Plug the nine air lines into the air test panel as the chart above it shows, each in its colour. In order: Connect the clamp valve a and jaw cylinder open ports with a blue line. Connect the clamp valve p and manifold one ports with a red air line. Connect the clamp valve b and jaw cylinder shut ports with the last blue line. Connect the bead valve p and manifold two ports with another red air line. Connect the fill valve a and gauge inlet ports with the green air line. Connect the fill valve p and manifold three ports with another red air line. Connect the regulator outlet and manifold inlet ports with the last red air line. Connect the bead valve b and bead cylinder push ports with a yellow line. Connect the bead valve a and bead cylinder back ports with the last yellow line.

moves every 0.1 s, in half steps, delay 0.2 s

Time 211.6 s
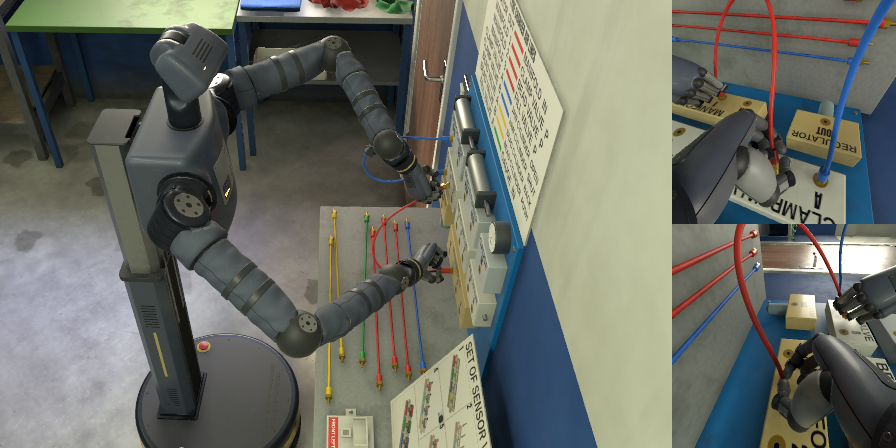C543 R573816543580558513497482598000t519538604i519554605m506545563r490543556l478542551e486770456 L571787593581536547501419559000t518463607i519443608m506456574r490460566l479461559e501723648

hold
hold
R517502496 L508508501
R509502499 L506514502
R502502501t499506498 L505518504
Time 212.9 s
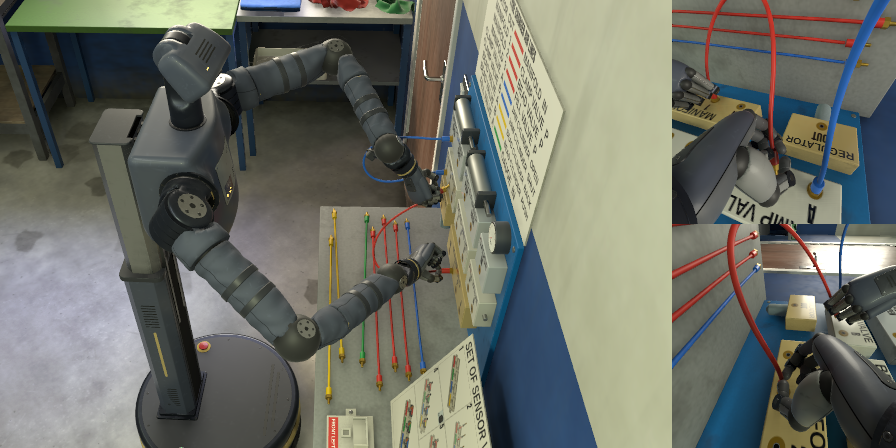C543 R572816543581558512498483598000t518537606i519554607m506544566r490542559l479541553e485772455 L572791594581536547502419559000t518463607i519443608m506457574r490460566l479461559e501725649

Rm500500503
Rm500500503r500499502 L502502501
Rl501500501 Li499500499m500499501
Rm500500502r500500502
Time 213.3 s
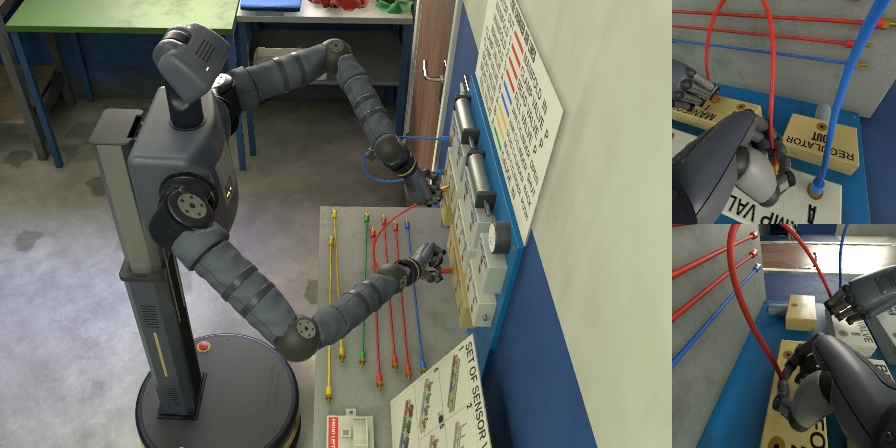C543 R572816543581558512498483598000t518537606i519554607m506543570r490541562l478539557e485772455 L572791594581536547502419559000t518463607i518444608m506457574r490460566l479461559e501725649

L503502499
Rl500500501
hold
hold
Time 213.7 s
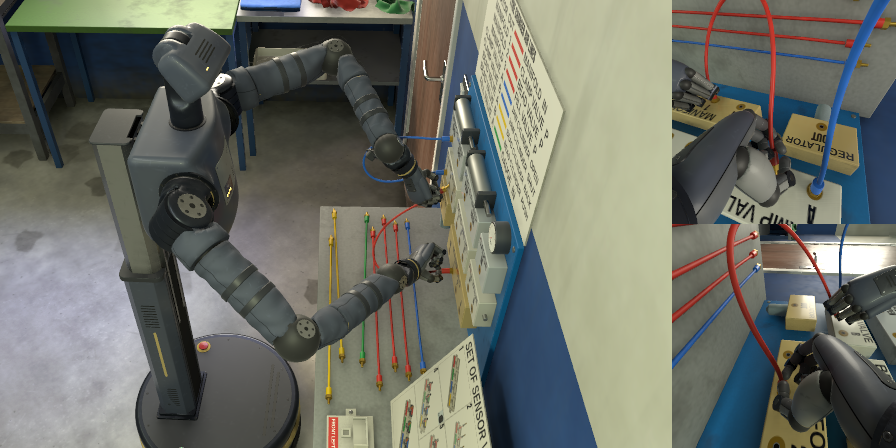C543 R572816543581558512498483598000t518537606i519554607m506543572r490541564l479539558e484772455 L572792594581536547502419559000t518463607i519443608m506456574r490460566l479461559e501726649

Lm500500502
Rm500500501
hold
hold
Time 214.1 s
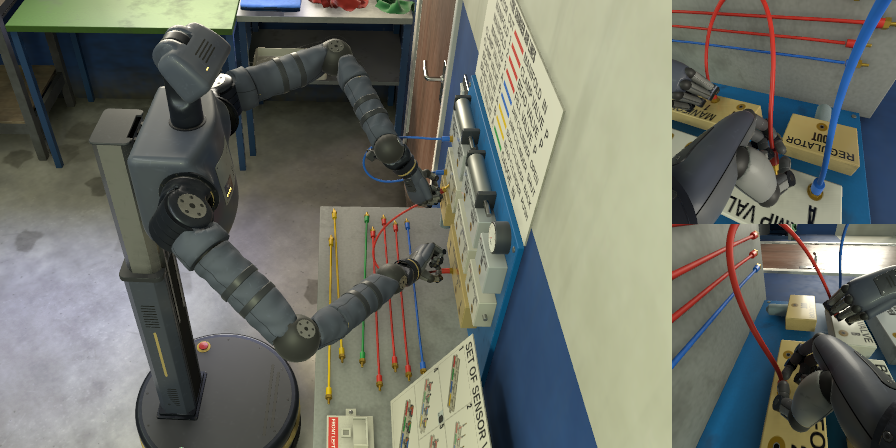C543 R572816543581558512498483598000t518537606i519554607m506543572r490541564l479539558e484772455 L572792594581536547502419559000t518463607i518443608m506457574r490460566l479461559e501726649

hold
Li499501500m499499502
hold
hold
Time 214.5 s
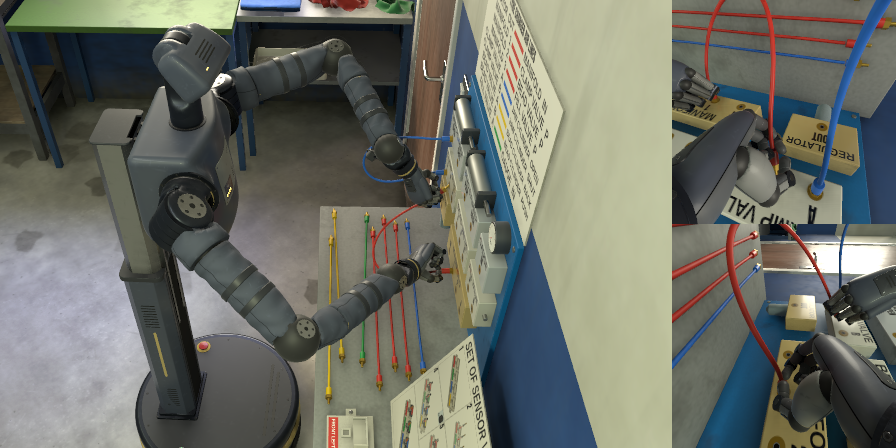C543 R572816543581558512498483598000t518537606i519554607m506543573r490541564l479539558e484772455 L572792594581536547502419559000t518463607i518443608m507457574r490460566l479461559e501726649

hold
hold
hold
L501498503
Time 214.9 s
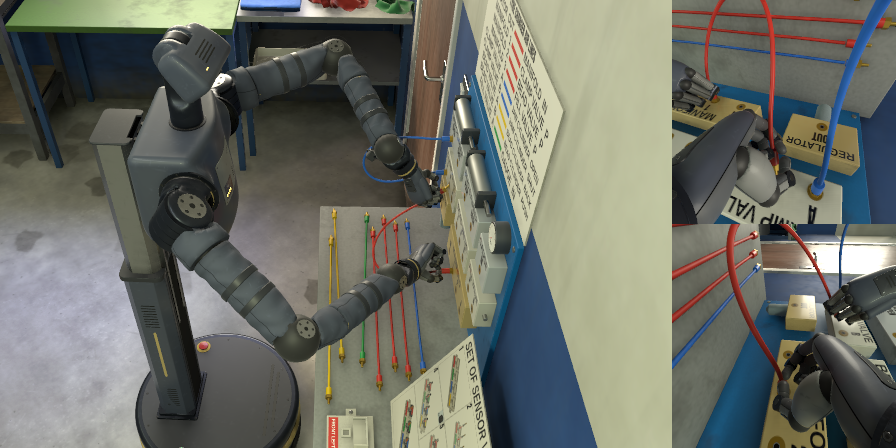C543 R572816543581558512498483598000t518537606i519554607m506543573r490541564l479539558e484772455 L572792594581536547502419559000t518463607i518443608m506457574r490460566l479461559e501726649

L500496504
L500494504
L498494504m500500501
L498492504
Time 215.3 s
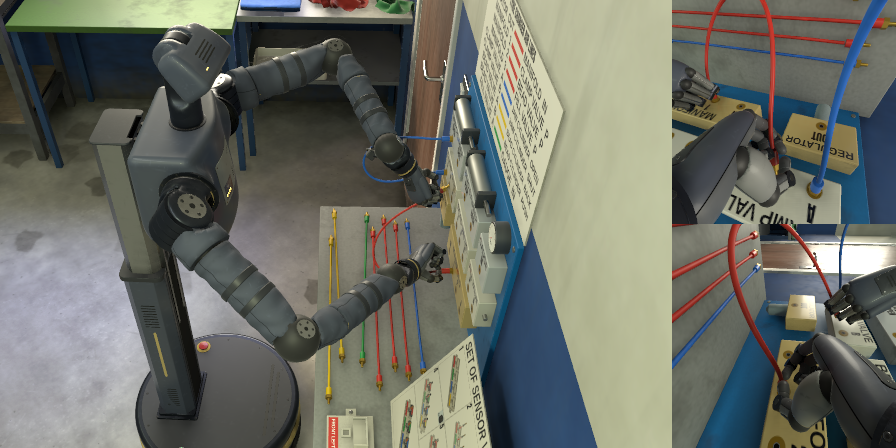C543 R572816543581558512498483598000t518537606i519554607m506543573r490541564l479539558e484772455 L572791595581536547502419559000t518463607i518443608m506456574r490460566l479461559e501725650

L499492506
L499492506
L501490507
L504490506i500501499
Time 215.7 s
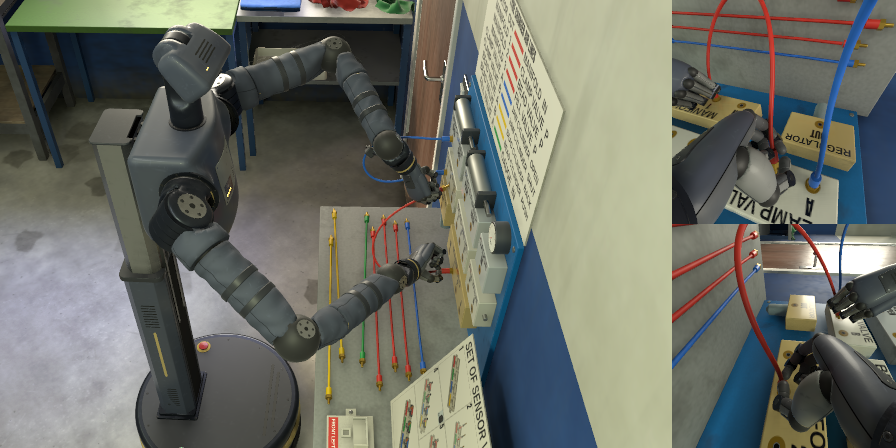C543 R572816543581558512498483598000t518537606i519554607m506543573r490541564l479539558e484772455 L571789596580536547502419559000t518463607i518443608m506457575r490460566l479461559e500724651

L507490505
L508490506
L508490506
L511494505
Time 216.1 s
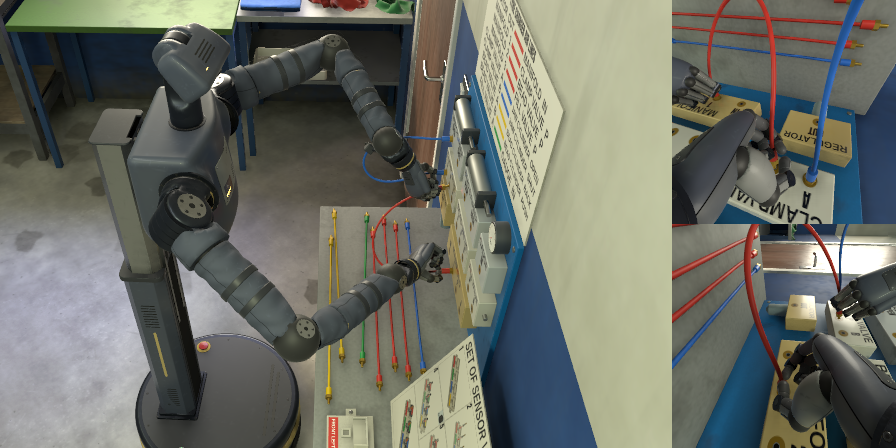C543 R572816543581558512498483598000t518537606i519554608m506543573r490541564l479539558e485772455 L571787597581536547502419559000t518463607i519444608m506457575r490460566l479461559e499723652

L512496503m501499500
hold
hold
Lm500500501
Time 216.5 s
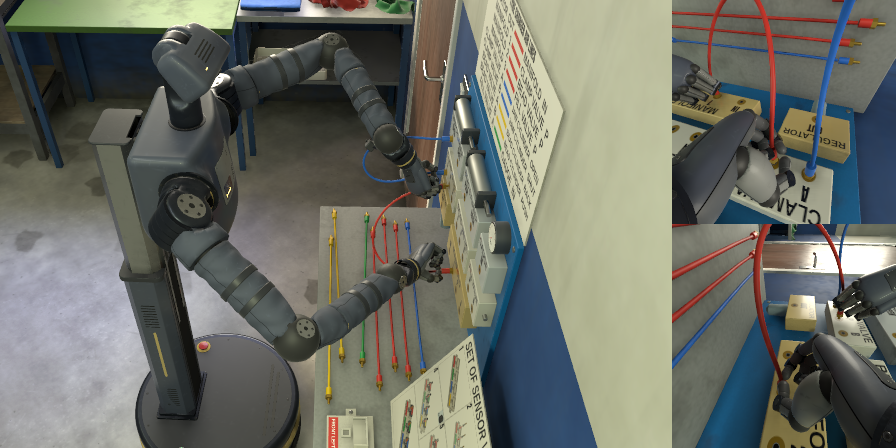C543 R572816543581558512498483598000t517537606i519554608m506543573r490541564l479539558e485772455 L571786597581536547502419559000t518463607i519444607m507456574r490460566l479461559e499723652

hold
Li499500501
L509496504
L509494508m499500501
L512494507
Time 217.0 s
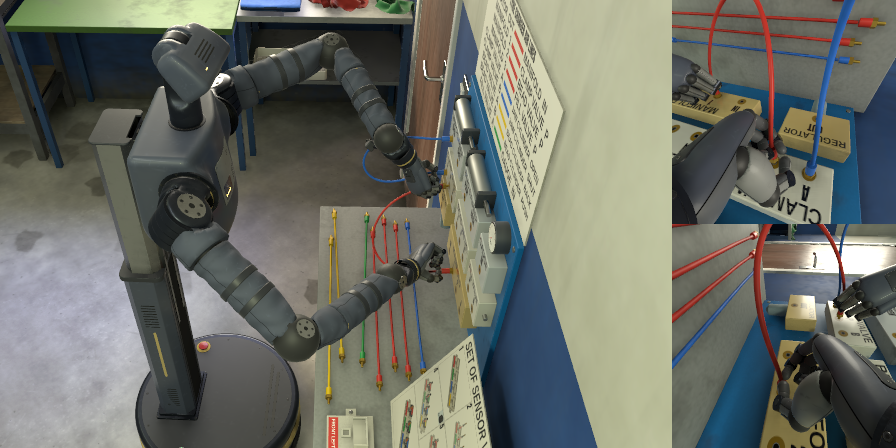C543 R572816543581558512498483598000t517537606i519554608m506543573r490541564l479539558e485772455 L571786598581536547503419559000t518463607i519444608m507456574r490460566l479461559e499723652

L512496503
L514496502
L517496501
hold
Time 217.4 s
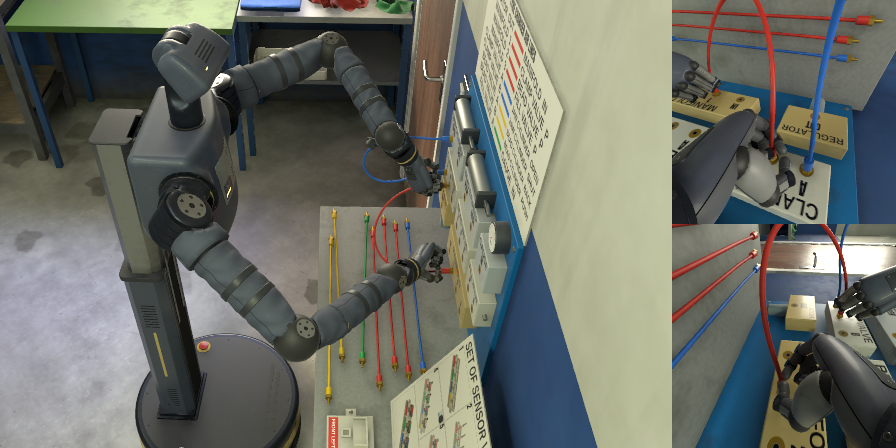C543 R572816543581558512498483598000t517537606i519554608m506543573r490541564l479539558e485772455 L572785599581536547503419559000t518463607i519444608m506456574r490460566l479461559e499723653

hold
hold
L517500501
L522498501m500500502
L523498501
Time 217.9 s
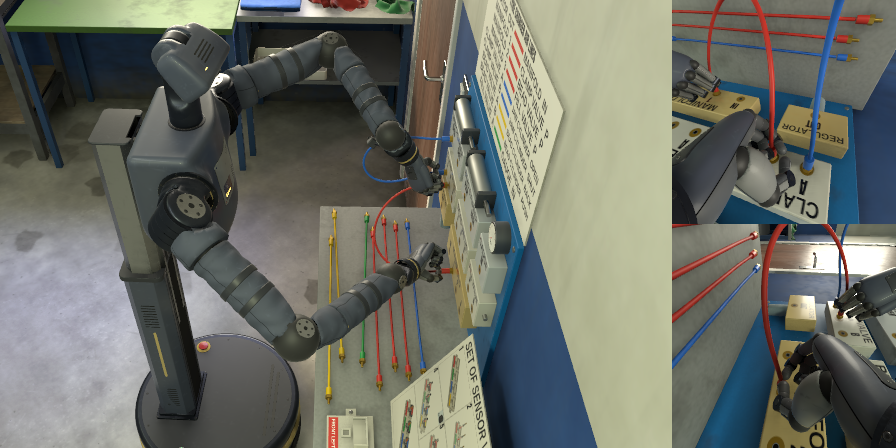C543 R572816543581558512498483598000t517537606i519554608m506543573r490541564l479539558e485772455 L572785599581537547503419559000t518463607i519444608m506456574r490460566l479461559e499723653

L527498503
Li499499501
hold
R504504500 L514498504
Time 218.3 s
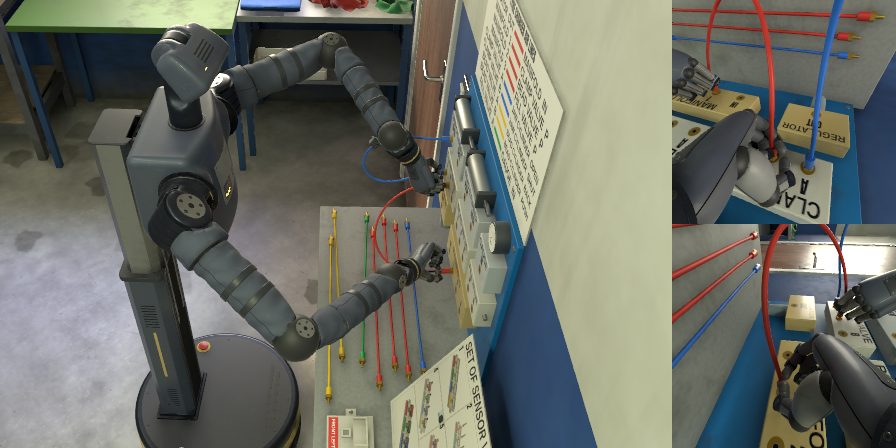C543 R571816543581558512498483598000t517537606i519554608m506543573r490541564l479539558e485772455 L573785598581537546503419559000t518463607i519444608m506457574r490460566l479461559e499723652

L507498503i499499500
L502500501
L498500499
L498500499
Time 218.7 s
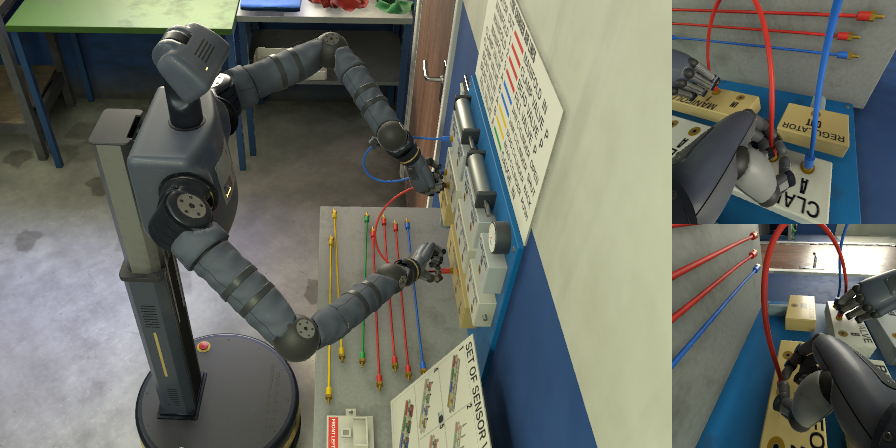C543 R572816543581558512498483598000t517537606i519554608m506543573r490541564l479539558e484772455 L573785599581536547503419559000t518463607i518443608m506456575r490460566l479461559e499723653

hold
Lm500500499
Li500501500
L499502497t500504500i499496500
Rt500498500i499503500r500500501l500500501 L495506496
Rt500495501i499507500m500500501 L492510492t500504500i499495500
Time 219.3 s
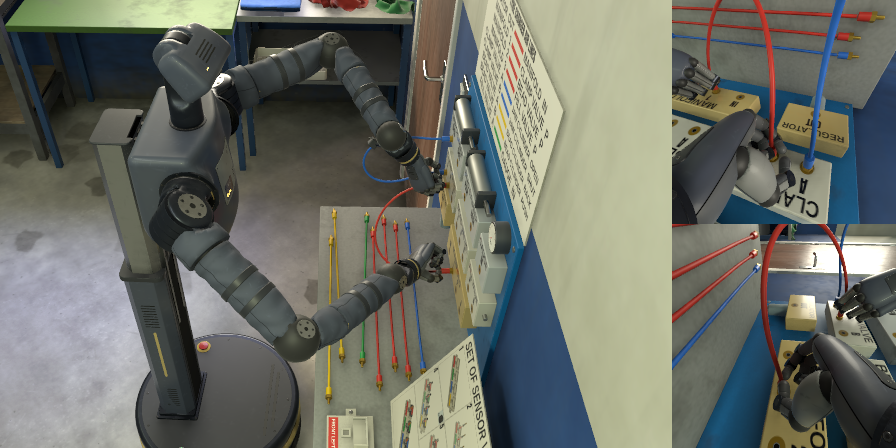C543 R572816543581558512498483598000t517537606i519554608m506543573r490541564l479539558e484772455 L573785599580536547502419559000t518463607i518443608m506456575r490460566l479461559e499723653

Rt500492502i498510500 L492516488t500506500i498492499m499500499
Rt500492502i499509500r500500501 L493518486i499495499
Rt500495500 L495508482i500497500e510498482
Rt500499499i500502500 L495498481t500501500
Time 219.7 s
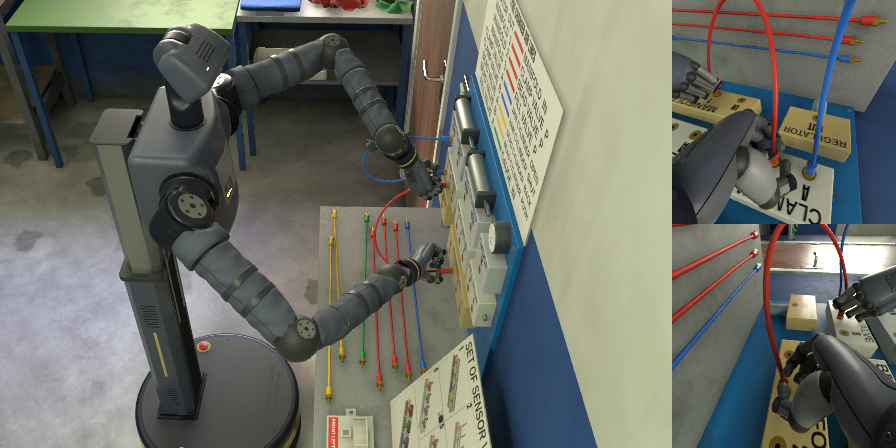C543 R572816543581558512498483598006t517532607i518561608m506543574r490541565l478539559e485772455 L572787597580536547502419559008t518469606i518436607m506457574r490460566l479461559e500724651

L497494486i500501500
Li500501500m501500500
hold
hold
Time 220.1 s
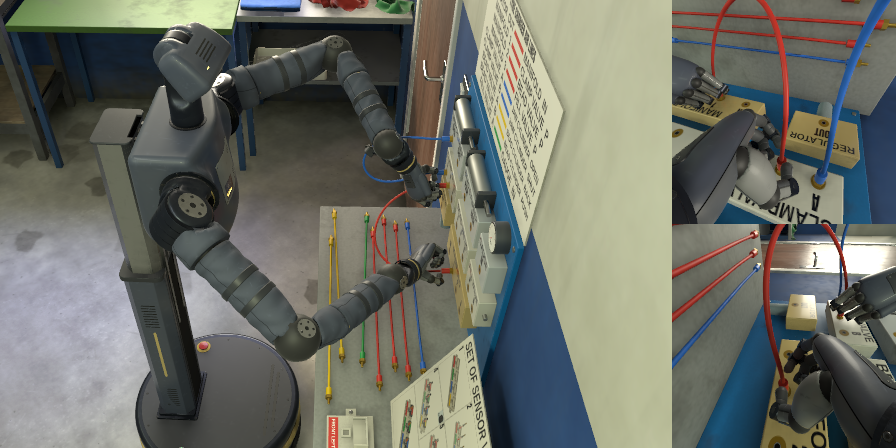C543 R572816543581558512498483598010t517529606i518565608m506543574r490541566l478539559e485772455 L571788593580536547502419559011t518471606i518434608m506456574r490460566l479461559e501723649

hold
hold
L498498499
hold
L500498500
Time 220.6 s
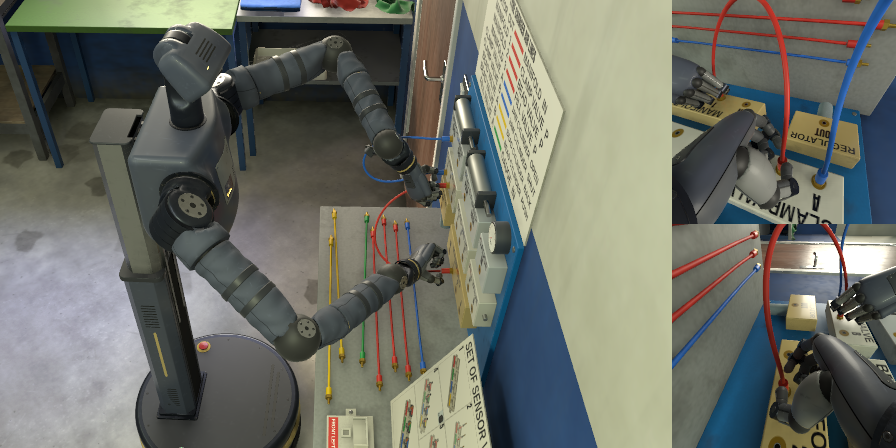C543 R572816543581558512498483598010t517529606i518565608m506543574r490541566l478539559e484772455 L571788593580536547502419559010t518471606i518435608m507456574r490460566l479461559e501723649

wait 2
R479486498499508502500 L475490487496492498500
R460474492501516503500 L449482476492484494500
R460476476500524504500 L420484472487476490500
R475486461500530504500 L406492477483470488500
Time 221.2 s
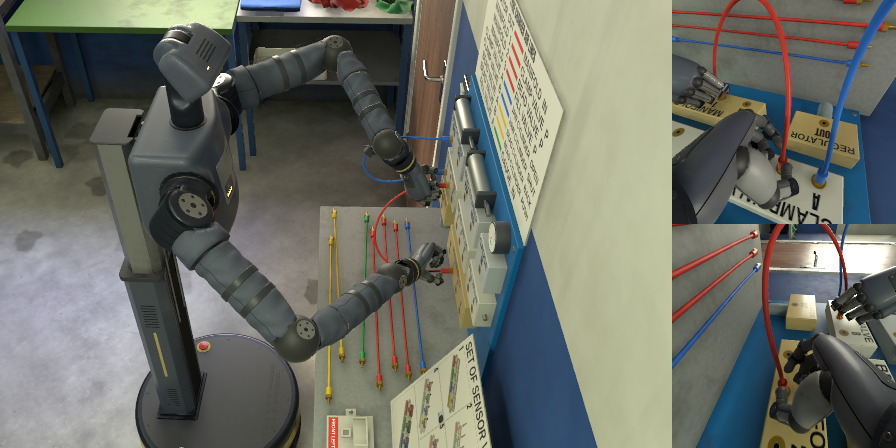C543 R569815543580559509501483599010t517529606i518565608m506543574r490541566l478539559e479779454 L568786592579537549499420560010t518471606i518435608m507457574r490460566l479461559e501723649

R489500454500532504500 L401500483481468488500e504504491
R496510453500532504500 L404506491481468488500
R498512454499532506500 L411514499483468488500
R498514454499532506500 L420520505483466488500
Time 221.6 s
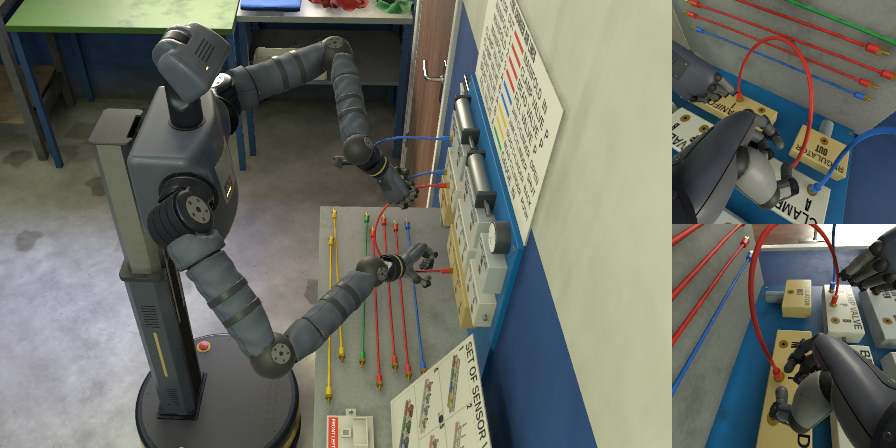C543 R565813534578562493523483596010t517529606i518565608m506543574r490541566l478539559e469790455 L547785588571537561479429567010t518471606i518435608m507457574r490460566l479461559e501724648

R497516457499532506500 L428528510483466488500
R495520456499534506500 L438534517481466488500
R496522459500532504500 L447540523481468488500
R495524461500532504500 L453544528483468488500
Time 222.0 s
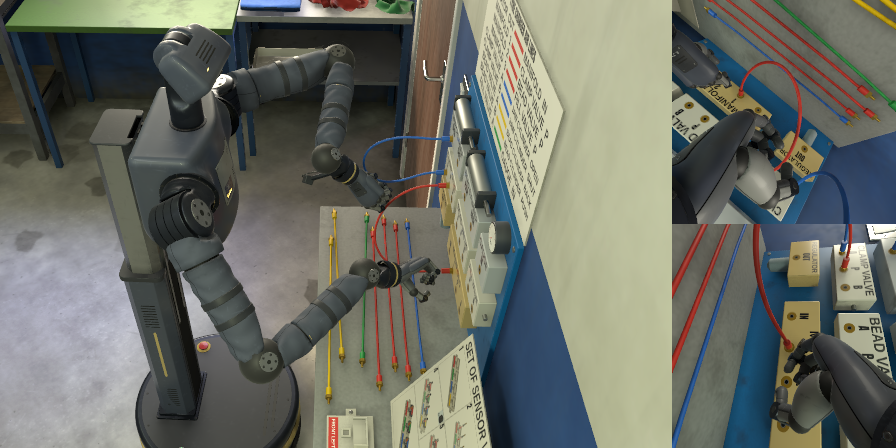C543 R564816523571566475545484588010t517529606i518565608m506543574r490541566l478539559e463796458 L530790590558540571457441568010t518471606i518435608m507457574r490460566l479461559e503732646

R494522463499532506500 L461548529483466488500
R496522463499532506500 L467550531484466487500e496548505
R498522464499530506500 L477552534484468487500e492542509
R497522466499530506500 L488552534481468488500
